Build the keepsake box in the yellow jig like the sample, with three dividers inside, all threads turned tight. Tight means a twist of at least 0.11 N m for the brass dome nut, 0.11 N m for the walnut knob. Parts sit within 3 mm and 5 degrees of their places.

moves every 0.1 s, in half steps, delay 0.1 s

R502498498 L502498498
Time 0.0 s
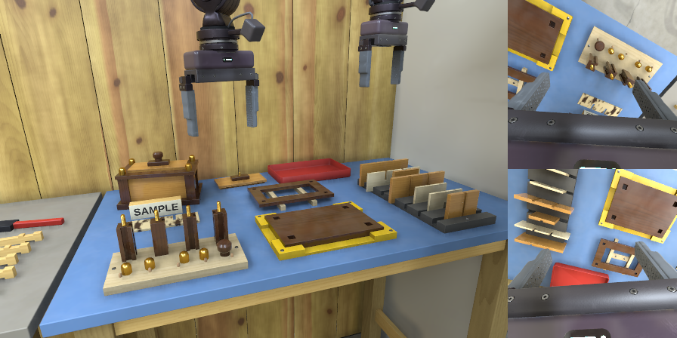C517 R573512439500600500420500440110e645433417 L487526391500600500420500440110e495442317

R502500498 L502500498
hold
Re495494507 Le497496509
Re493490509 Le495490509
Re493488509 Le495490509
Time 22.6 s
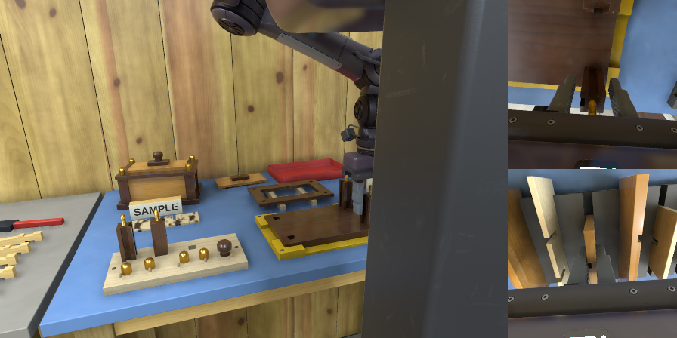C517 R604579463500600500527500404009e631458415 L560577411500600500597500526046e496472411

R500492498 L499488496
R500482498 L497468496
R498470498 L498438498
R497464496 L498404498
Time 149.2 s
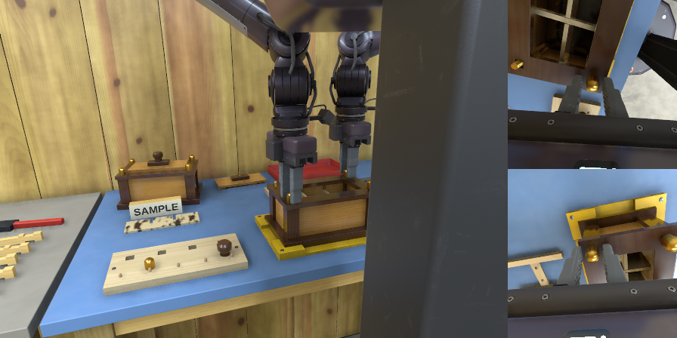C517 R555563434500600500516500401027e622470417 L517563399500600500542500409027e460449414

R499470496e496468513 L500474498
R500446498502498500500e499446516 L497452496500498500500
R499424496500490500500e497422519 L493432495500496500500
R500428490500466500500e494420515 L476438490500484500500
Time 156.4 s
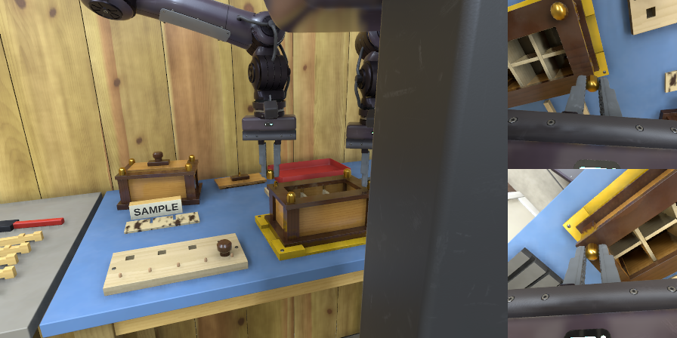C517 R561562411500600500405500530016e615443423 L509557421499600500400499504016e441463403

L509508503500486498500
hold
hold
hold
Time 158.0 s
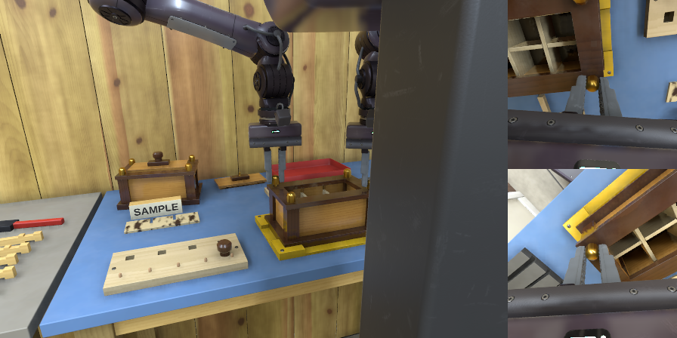C517 R561562411500600500405500530016e615443423 L511562422500600500400500494016e445466405

L499502496
hold
hold
R499498496500550500500 L500502498500548500500
R499498496500600500500e533544489 L500502498500598500500e510478513
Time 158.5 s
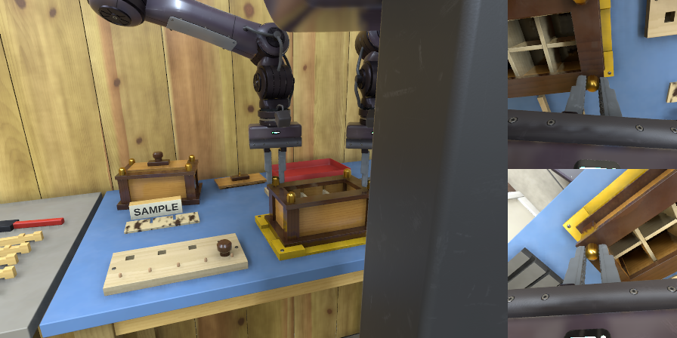C517 R561562411500600501406500535016e615443423 L511562422500600500400500500016e445466405

R502498498498614500500 L500502498500616502500
R502500498498616500500 L500502498500618502500
R500500498500616500500 L500502498500618500500e512472512
R500500498500616500500 L499502496500618500500
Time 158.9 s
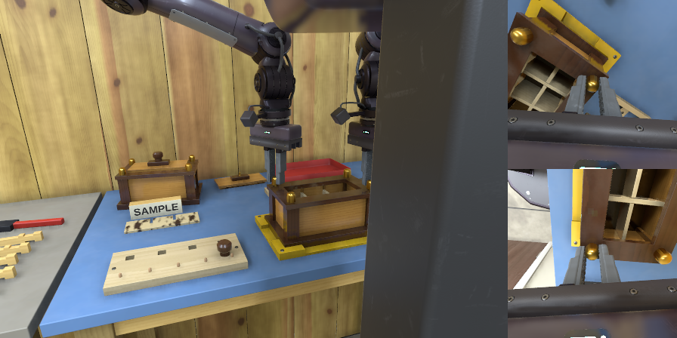C517 R561562410500600500468500595016e621451421 L511562422500600500435500576016e446461407

R500498498500618500500 L499502496500618500500
R500498498500618500500 L500502498500618500500e518470513
R500498500500616500500 L500502498500618500500
R500500500500616500500 L500502498500618502500
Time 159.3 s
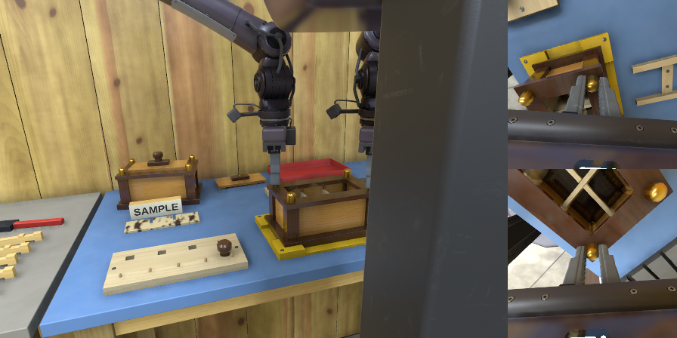C517 R561562410500600500554500584016e625458418 L511562422500600500520500598016e449454410

R500500500502616500500e505516493 L500502498500616502500e523468514
R500500500502618500500 L500502498500616500500e520476509
R500498500502618500500 L498502498500618500500e509486505
R500500500502616498500e505516495 L498502498500618500500e502500502
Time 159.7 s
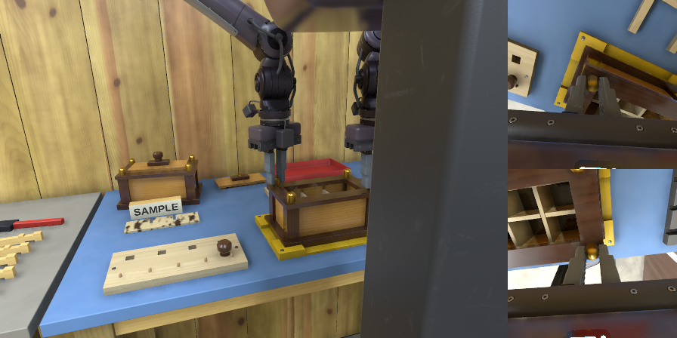C517 R561562410500600500600500510016e628462416 L511562422500600500589500546016e453448412

R500500500500616498500 L500502498500618500500e500504500
R500500500500618500500 L500502498500618500500e502500502
R502500500502616500500 L500502498500618500500e500504500
R502500500502616500500 L500502498500618500500e504500501
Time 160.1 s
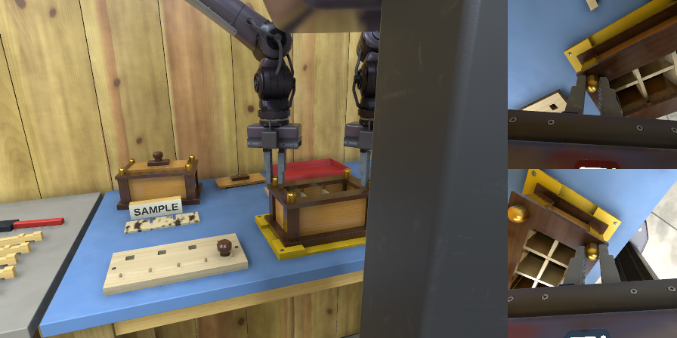C517 R561562410500600500570500428016e629466414 L511562422500600500591500459016e454447412

R502500500500616500500e503512493 L500502498500616500500e502502502
R502500498500618500500e500504498 L500502498500616500500e500508500
R502500498502618500500e497492505 L500502498500618500500e502502502
R502500498502616500500 L500502498500618500500e500504500
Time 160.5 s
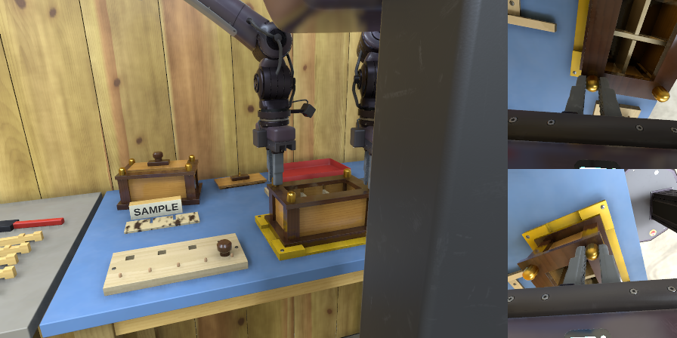C517 R561562411500600500487500401016e630469413 L511562422500600500525500403016e453447412

R502500498500616500500e498498502 L500502498500616500500e500506500
R502500498500616500500e496498503 L500502498500616500500e504502501
R502500498500608500500 L500502498500608500500
R502500498500594500510 L500502498500594502510
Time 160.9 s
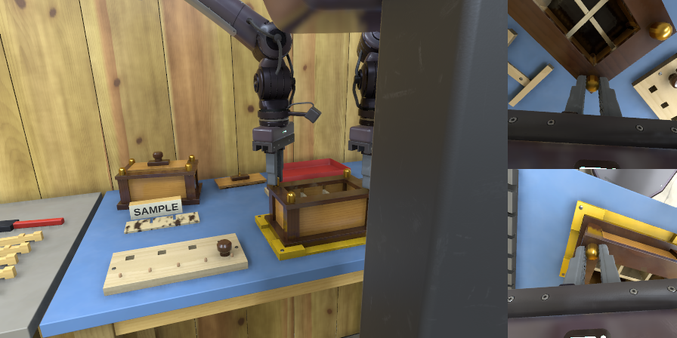C517 R561563411500600500416500446016e630468413 L511562422500600500441500420016e453447412

R502500498500562498508 L500502498500562502509
R500498498500530498500 L500502498500530500500
L500502498500512500500
hold
